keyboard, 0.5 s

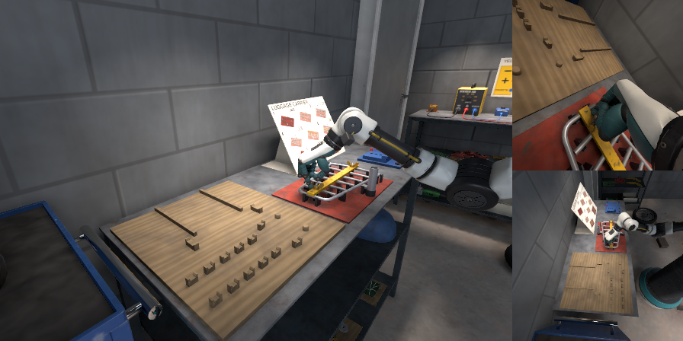R 159 333 739, 0 100 0, -98 0 22, 0, tips 21 44 80, 18 45 123, 6 43 74, -10 41 66, -22 38 60. Base. Camera 393, -1 36 93, 100 2 0

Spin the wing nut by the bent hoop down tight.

> d35 w7
